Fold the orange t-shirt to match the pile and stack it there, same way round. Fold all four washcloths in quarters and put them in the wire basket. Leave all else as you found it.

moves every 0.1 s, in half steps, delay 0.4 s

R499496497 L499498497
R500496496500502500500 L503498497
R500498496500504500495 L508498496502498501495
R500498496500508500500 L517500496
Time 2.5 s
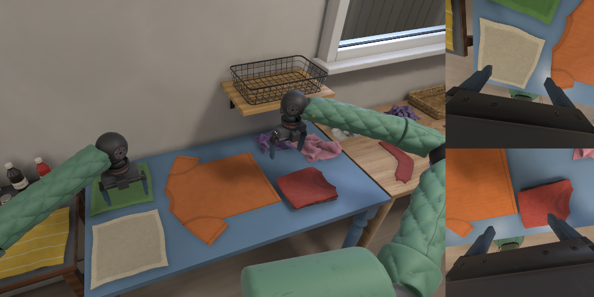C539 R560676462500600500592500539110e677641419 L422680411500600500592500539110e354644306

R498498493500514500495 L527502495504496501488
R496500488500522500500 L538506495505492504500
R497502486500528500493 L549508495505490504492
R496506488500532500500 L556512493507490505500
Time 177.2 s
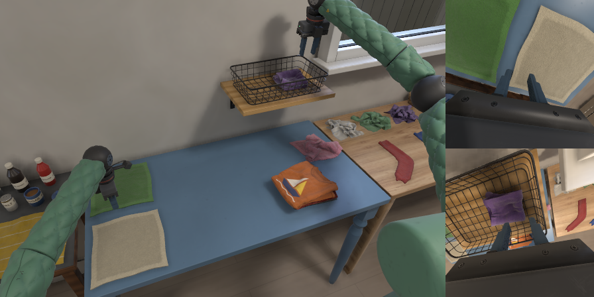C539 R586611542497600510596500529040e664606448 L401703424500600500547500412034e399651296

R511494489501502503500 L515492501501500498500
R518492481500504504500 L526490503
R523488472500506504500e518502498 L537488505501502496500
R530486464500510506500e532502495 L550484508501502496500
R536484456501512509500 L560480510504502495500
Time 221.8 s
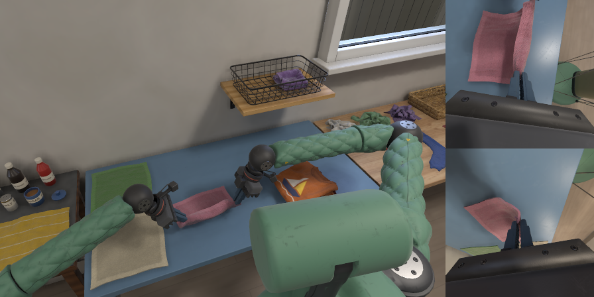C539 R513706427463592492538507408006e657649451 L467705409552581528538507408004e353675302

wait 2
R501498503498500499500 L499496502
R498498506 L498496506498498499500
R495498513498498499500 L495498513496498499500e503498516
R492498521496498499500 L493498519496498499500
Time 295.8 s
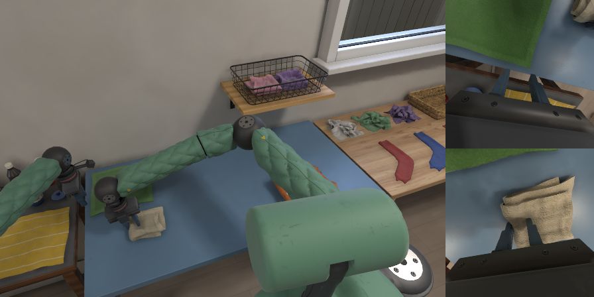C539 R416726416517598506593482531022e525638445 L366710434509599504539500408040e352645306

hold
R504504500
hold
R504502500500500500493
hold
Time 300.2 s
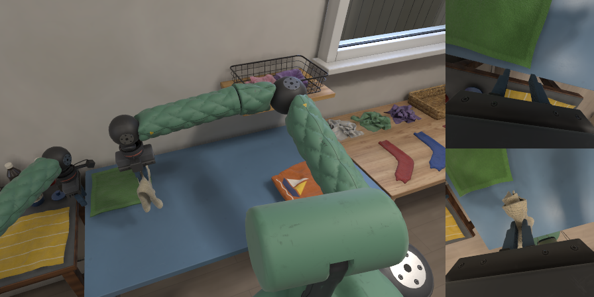C539 R434670422504600508595493530009e556606451 L366710434509599504539500408040e352645306

R559416526499502508500
R560414529497502507500
R562416529497502507500e560486499
R562416534499502508500
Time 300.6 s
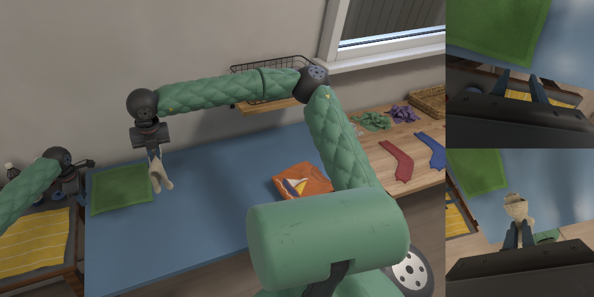C539 R447650427497599510596500529009e572598452 L366710434509599504539500408040e352645306

R564414534499500508500
R565418537497500507500
R568420540497502507500
R568424542499502508500e557496496
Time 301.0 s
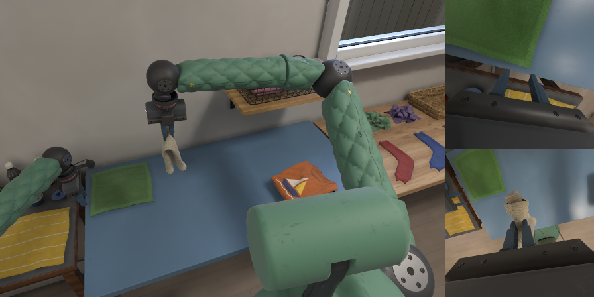C539 R460633434491599509596506528009e588594452 L366710434509599504539500408040e352645306

R564432539499502508500e551496494
R540458524
hold
hold
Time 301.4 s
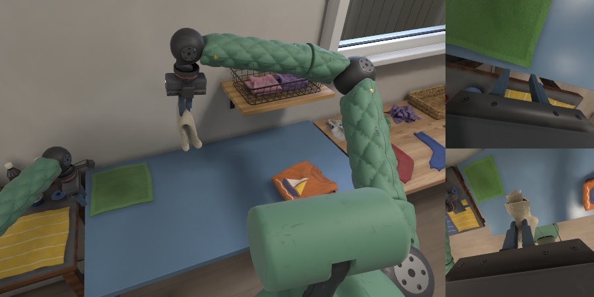C539 R473615442486599508596512527009e603592451 L366710434509599504539500408040e352645306

R501500498
hold
hold
R507496498
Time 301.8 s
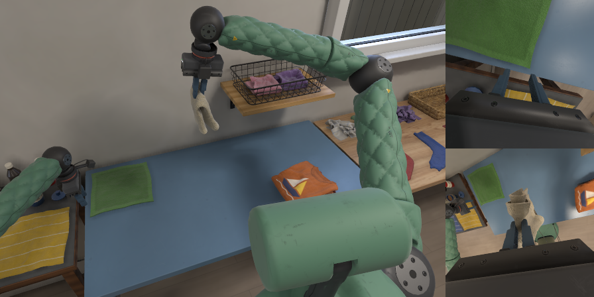C539 R482606447482598507595515526009e612590450 L366710434509599504539500408040e352646305

hold
hold
R503498499
hold
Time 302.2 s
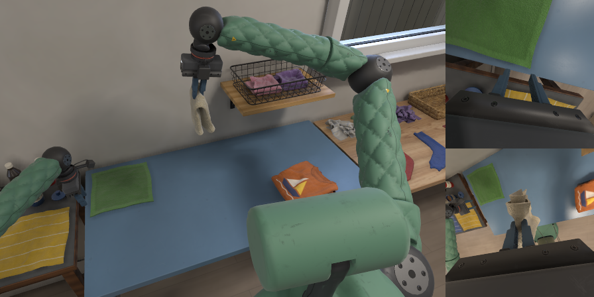C539 R482606447483598507595515526009e612590450 L366710434509599504539500408040e352646306

hold
R530472517499502504500
R556446538497502507500
R570444547498502510500
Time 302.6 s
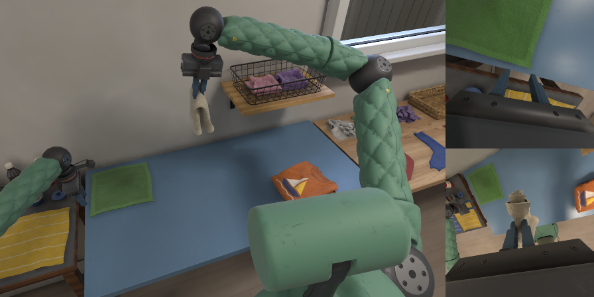C539 R482606447483598507595515526009e612590450 L366710434509599504538500408040e352646306

R572454548499502508500e548512498
R568464551e539510498
R567466555499500502500e535512498
R566470563e530516500
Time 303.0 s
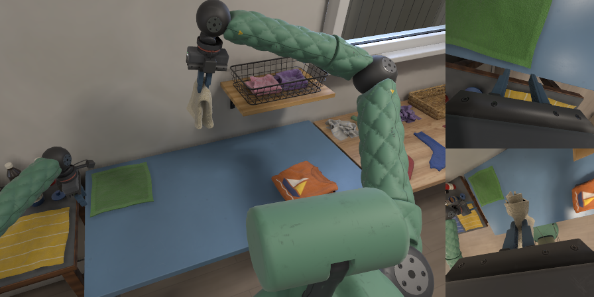C539 R485603450481598507595516525009e617591449 L366711434510599504538500408040e352646306

R567470572e523514500
R568472576e519514501
R567476578e515514501
R566478580e511514504
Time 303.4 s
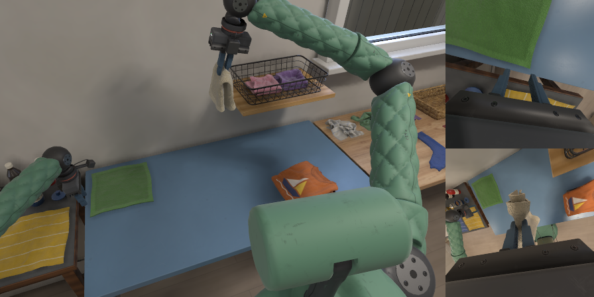C539 R501593462477597506595521524009e628593448 L366710434509599504539500408040e352645305

R566482582e507514505
R563486583e502510505
R561492582e508500496
R562494581498500506500e513496494
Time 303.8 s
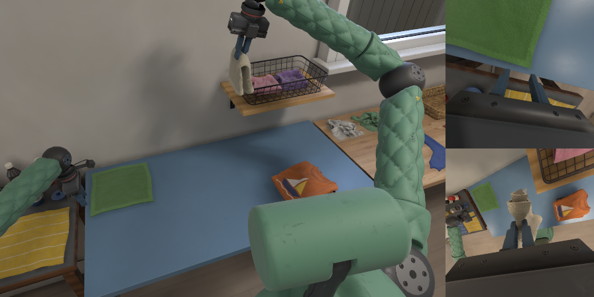C539 R515588479477597506595521524009e636595447 L366710434509599504539500408040e352646306

R562498574497500509500e511508500
R557506570495498513500e507524509
R553512569495498513500
R547514564495498513500
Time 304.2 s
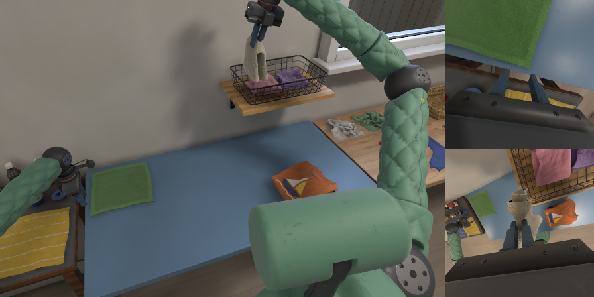C539 R529585497477597506595521525009e640596446 L366710434509599504539500408040e352646305

R542514558496498511500
R537516550496498511500
R535514545497498509500
R530514539497498507500
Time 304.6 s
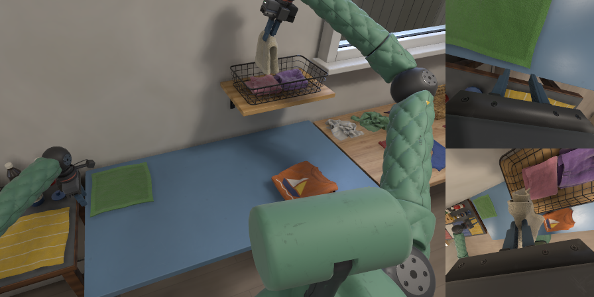C539 R540586513469595502592530525009e644599445 L366710434509599504539500408040e352645305

R527514536497500507500
R523512530497500507500
R518512526498498506500
R514508520499498504500
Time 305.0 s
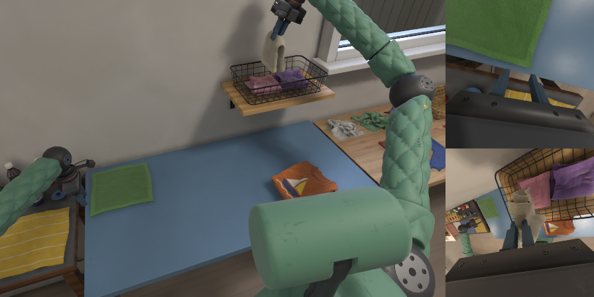C539 R548590524462593498590537525009e646604447 L366710434509599504539500408040e352645305

R512504515499500504500e483502506
R508502507
R506500502501500503500
hold
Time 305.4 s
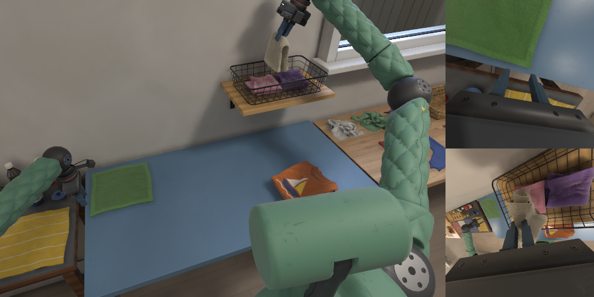C539 R553593532457590496587542525009e646607448 L367710434509599504539500408040e352645305

R503496499
hold
hold
hold
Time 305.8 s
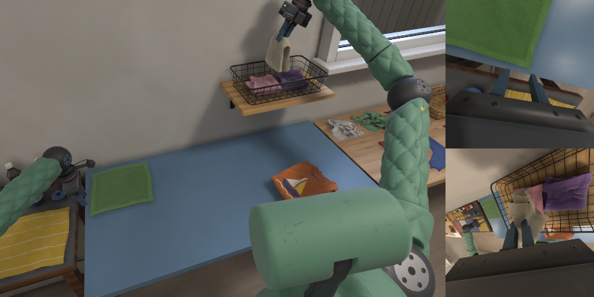C539 R555595535456590495586544525009e646607448 L367710434509599504539500408040e352645305

hold
hold
R497496497
hold
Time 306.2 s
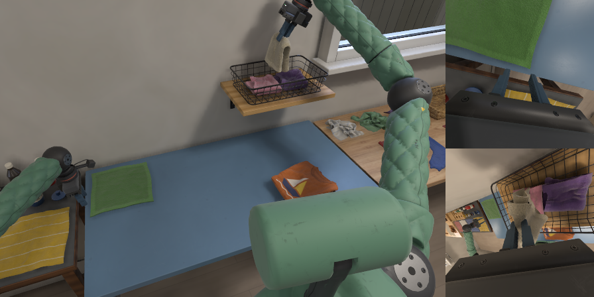C539 R555595535456590495586544525009e646607448 L367710434509599504539500408040e352646305

hold
hold
hold
hold
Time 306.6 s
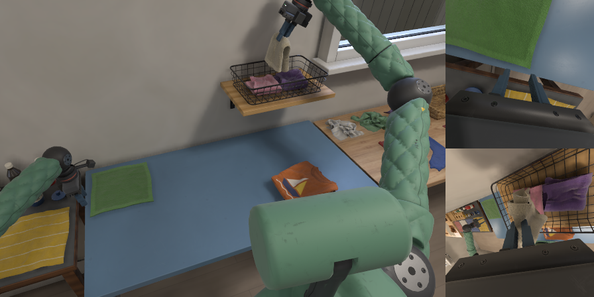C539 R555595535456590495586544525009e646607448 L367710434509599504539500408040e352646305

hold
hold
hold
hold
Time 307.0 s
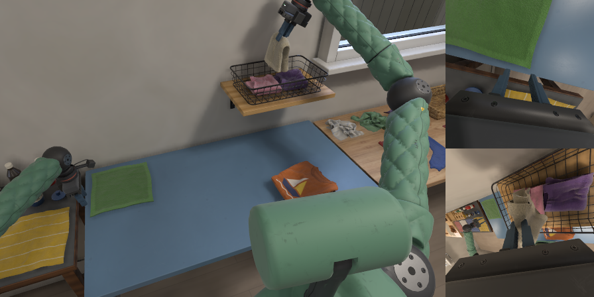C539 R555595535456590495586544525009e646607448 L366710434509599504539500408040e352646305

hold
hold
R497502497
R491506495497498501500
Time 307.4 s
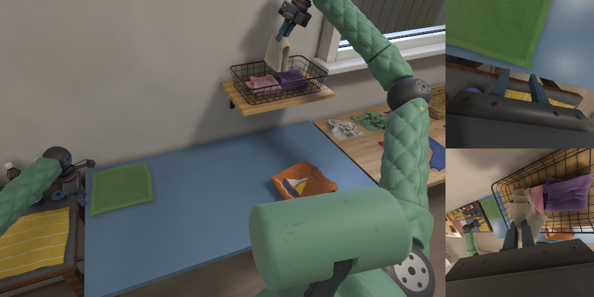C539 R555595535456590495586544525009e646607448 L367710434509599504539500408040e352645305

R485514494
R480520497498498499500
R482524497496496499500
R484526498496496500500
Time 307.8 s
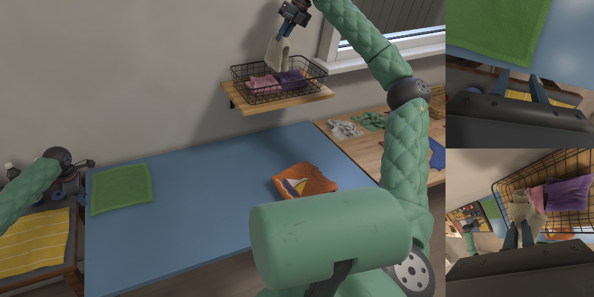C539 R554595535456590496586544525009e646608448 L367710434509599504539500408040e352645305

R492526499496496500500
R501524498
R512522502
R521522506
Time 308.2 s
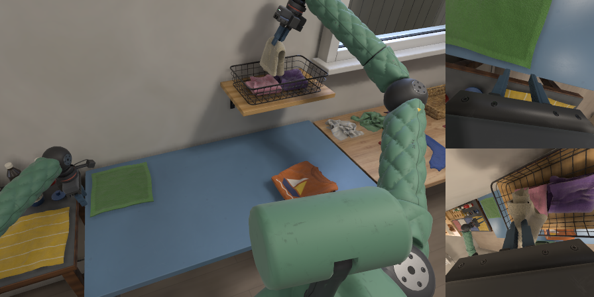C539 R550599534457590493586544526009e644609450 L366710434509599504539500408040e352646305

R527520508
R531518509
R533518510
R531518509
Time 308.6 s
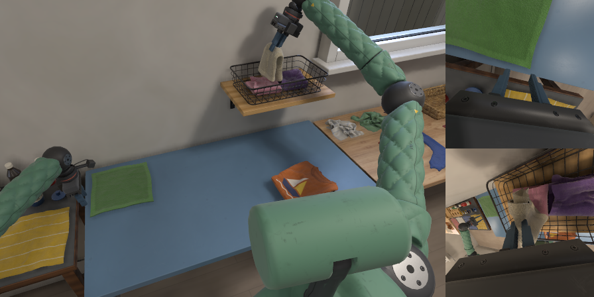C539 R550605535457590490586544527009e644612451 L366710434509599504538500408040e352645305

R530516507
R530514507
R531512507e497502503
R531512509e494504504
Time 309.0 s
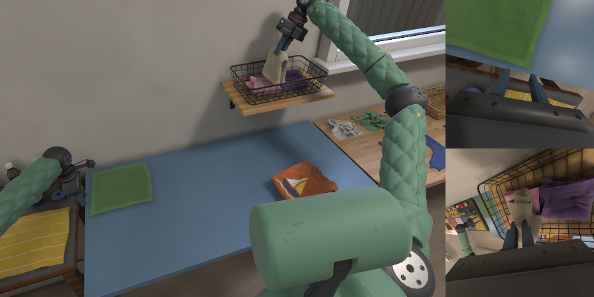C539 R556610537457590490586544527009e648615450 L367710434509599504539500408040e352645305

R530512507
R529516509
R531516509
R530514507
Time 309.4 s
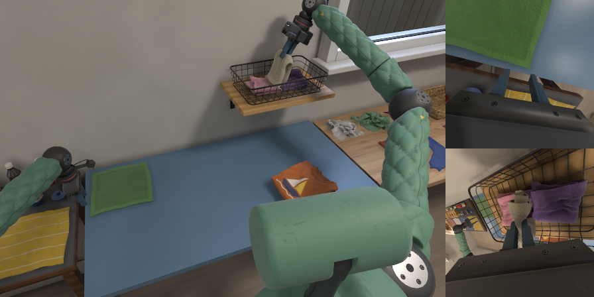C539 R562614540457590490586544527009e651617449 L367710434509599504539500408040e352646305

R530516507
R528516506
R527518508
R527518508
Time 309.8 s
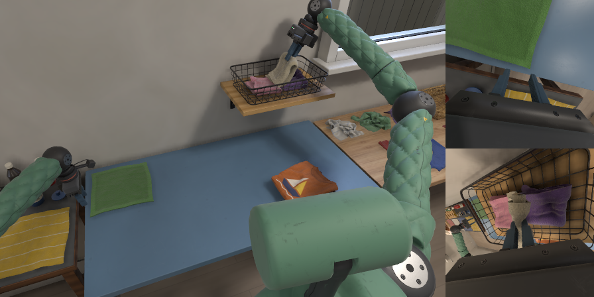C539 R568618542457590490586544527009e654619448 L367710434509599504539500408040e352646305

R526520505
R524518505
R522518504
R518516504
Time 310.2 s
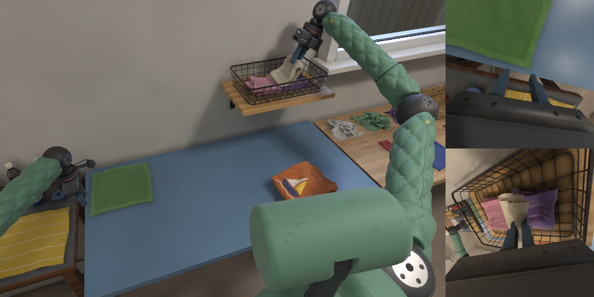C539 R574622544457590490586544527009e657622448 L367710434509599504539500408040e352646305

R514514503
R512512502
R511510500
R507506498
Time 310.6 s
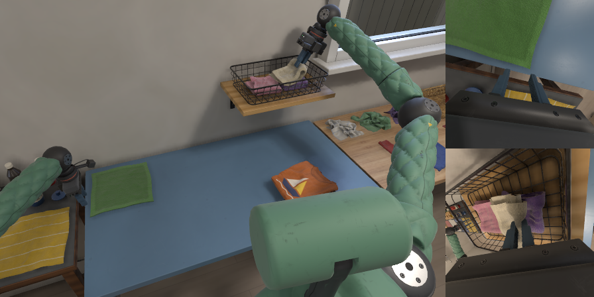C539 R579627546457590490586544527009e660624447 L367710434509599504539500408040e352646305

R505502498
R503500499
hold
hold
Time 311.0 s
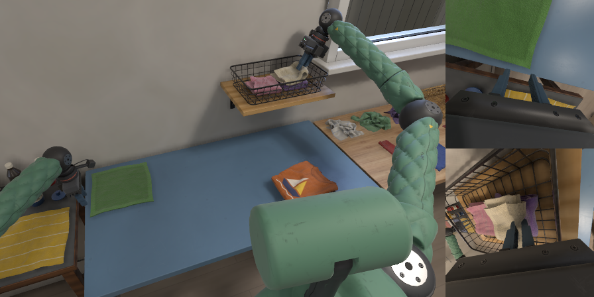C539 R582630547457590490586544527009e661626446 L367710434509599504539500408040e352646305

hold
R500496496
R500496496501498498508
R501496496501498496500
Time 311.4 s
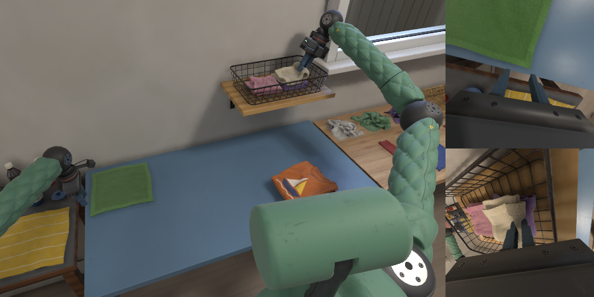C539 R583631547457590490586544527009e661627446 L367710434509599504539500408040e352646305

R503496499502500494510
R506494500503500493507e477488511
R508492501503500491503e478486509
R509492499503502491500e480488508
R511492500504502489505
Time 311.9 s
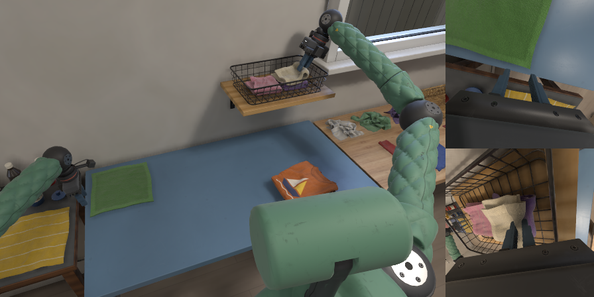C539 R583631547458590490586543527011e661626446 L367710434509599504539500408040e352646305

R513488500505502487500
R512484502507504488500
R512484502507506488500
R511480500506506489505
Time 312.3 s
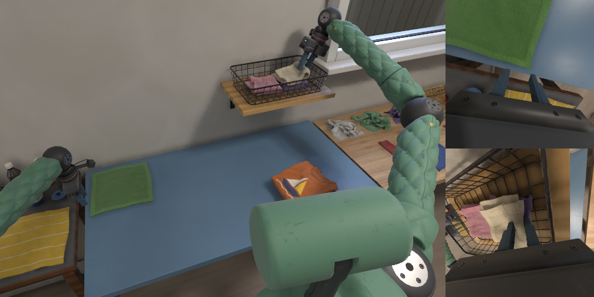C539 R585631548464593493589536528023e661624446 L367710434509599504539500408040e352645305

R509472499505506491500
R506466500505506493500
R504458500504506495500
R501454498504506495505
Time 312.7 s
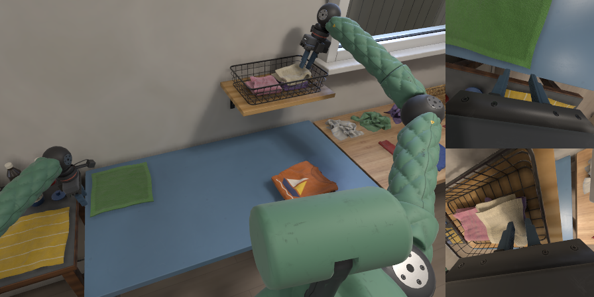C539 R587628549473596498593527526028e660621446 L367710434509599504539500408040e352646305

R498454493507506494500
R496454488507508492503
R491450479507508492500
R484450473507506492503
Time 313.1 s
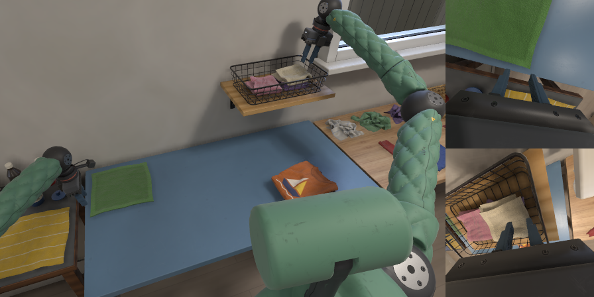C539 R588621549477597502595522523033e658617446 L367710434509599504539500408040e352646305

R480450467507506492500
R480454467505504493500
R484466473504504495500e480476503
R490476481
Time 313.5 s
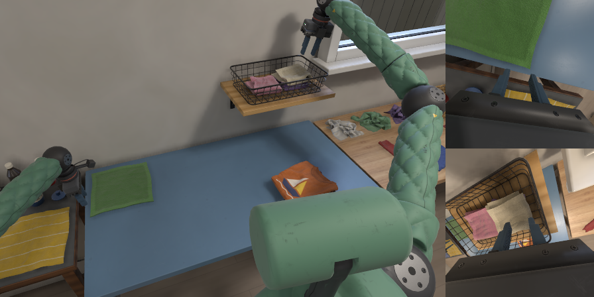C539 R587611546483598508597515518039e657612445 L367710434509599504539500408040e352646305

R497488490
R500494496500500500500
hold
hold
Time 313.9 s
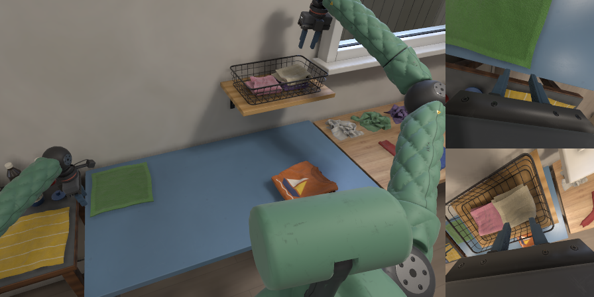C539 R583603541488599512598510515039e657607443 L367710434509599504538500408040e352646305

R496496488500502500500
R488494476
R472492455499506502500
R457492439499510504500
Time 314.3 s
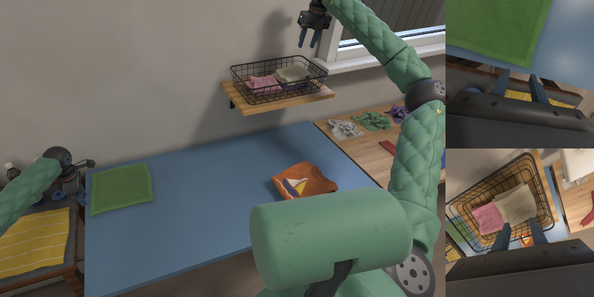C539 R582603540488599512598510515039e656606443 L367710435509599504539500408040e352646305

R447492425499510504500
R438492415499512504500
R435492416499512504500e493494502
R434494418499512504500e489490502
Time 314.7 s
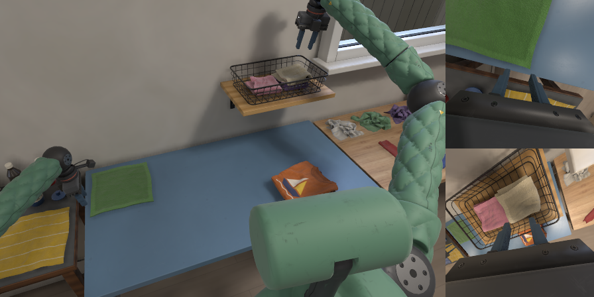C539 R578602534488599512599511512039e658607442 L367710434509599504539500408040e352646305

R434496420499514504500e485492505
R435496422498514506500e480492508
R434496426498512506500
R432496430499512504500
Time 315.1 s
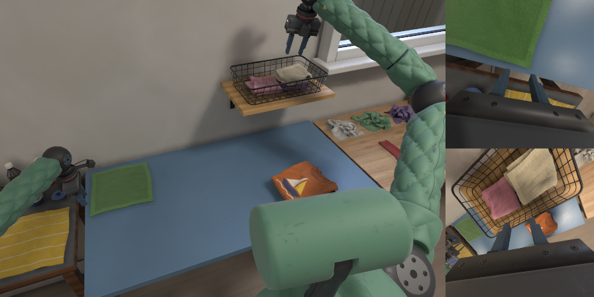C539 R564601517487598513599513503039e660606441 L367710434509599504539500408040e352646305

R427498432497514503500
R427500437497514501500e456480514
R427508439497516501500e452478514
R425514438496520499500e447480517
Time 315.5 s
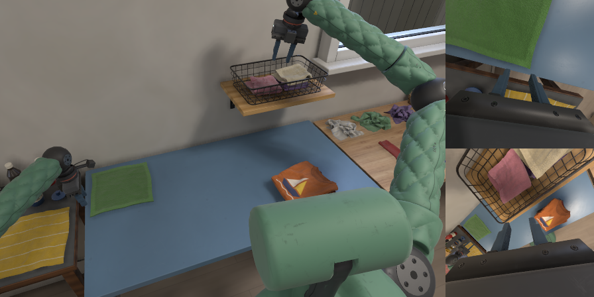C539 R550601501485598514598516493039e659604440 L367710434509599504539500408040e352646306

R424524440496520499500e442486519
R424532440496520499500e442488519 L503498499
R422540439496520499500e439492520 L504498500
R424544442496520499500e437494521
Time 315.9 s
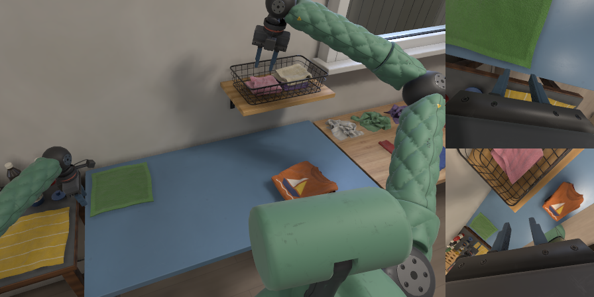C539 R535602489486598514597516483039e652599442 L366710434509599504539500408040e352646306

R425552444496520499500e432496522
R424556446496520499500e430498521 L504498500
R425558449496520500500e428502522
R433554456496518500500e431504519
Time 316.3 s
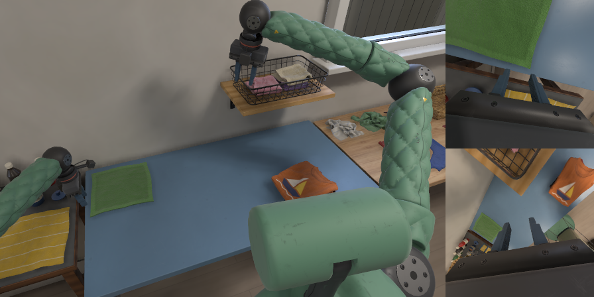C539 R516610475490599513593514466039e641596445 L367711434509599504539500408040e352646306

R459536472498510499500 L505496498
R488512487500504500500
hold
L503494499
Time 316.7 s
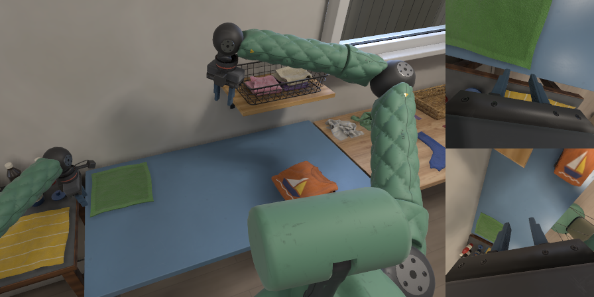C539 R499623465493599511587511452039e628594448 L367711435509599504539500408040e352646306

hold
hold
R502498501
R501498503 L500498500
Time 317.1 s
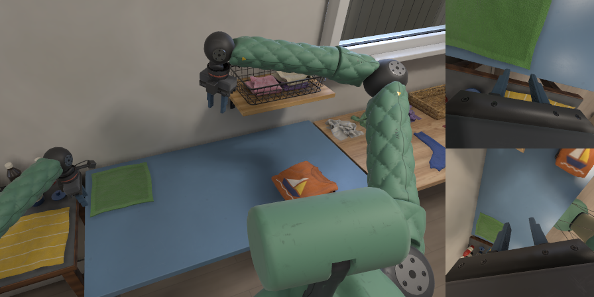C539 R496626462494599511585511449039e624594449 L367711434509599504538500408040e352646306

hold
hold
hold
R475522480498508499500 L505496498
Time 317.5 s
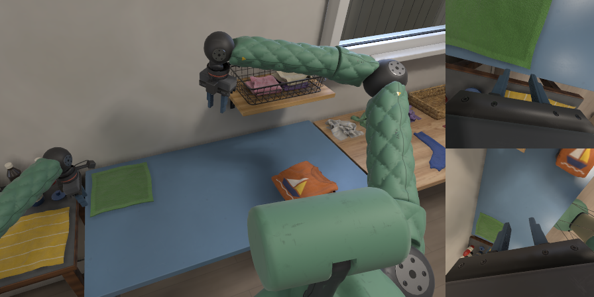C539 R495626462494599511585511449039e623594450 L367711434509599504539500408040e352646306

R447548463496516499500 L507496498
R431562462496518499500 L506498500
R433560469496520500500e424510514 L504500500
R435560474496520500500 L506498500499502502500
R434562476497518501500 L507498498500502504500
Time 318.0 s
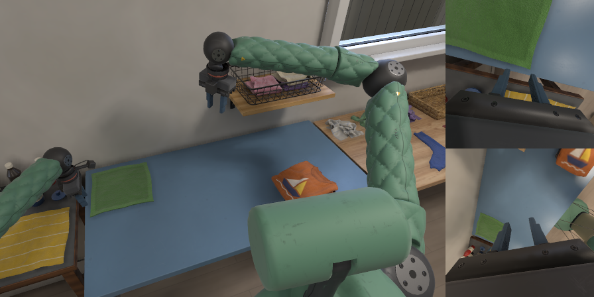C539 R493628461494599511584511447039e621594450 L367711434509599504539500408040e352646306

R435568480497518501500 L507498498500502504500
R433572484496518500500 L505500498499502504500
R431576489496518500500e412534512 L506500500
R433578492498518499500e414534508 L506502500499502502500
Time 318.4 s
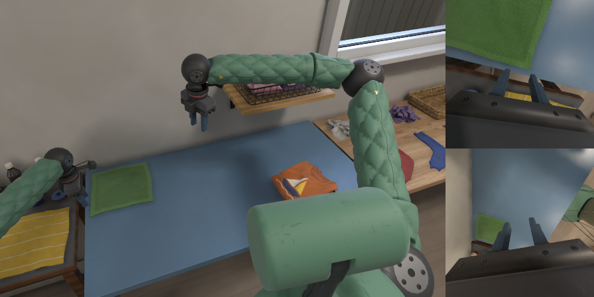C539 R478641455497600508576508435039e607595453 L367712435509600504538500408040e352646306

R434578493498518499500e416542509 L506502500499502504500
R436578493496516500500e418546508 L507502498
R439582499496516500500 L508502501499502504500
R441584499497518501500 L507504498
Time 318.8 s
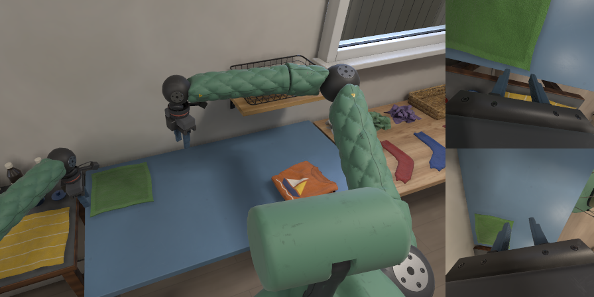C539 R465655452498600506567506426039e591600455 L368712434507600503537501407040e352646307

R441586499497518501500 L506504500499502502500
R444586501497518501500 L505504498499502502500
R448584502497518501500 L507506498499502504500
R452584502497518501500e429558495 L509506499
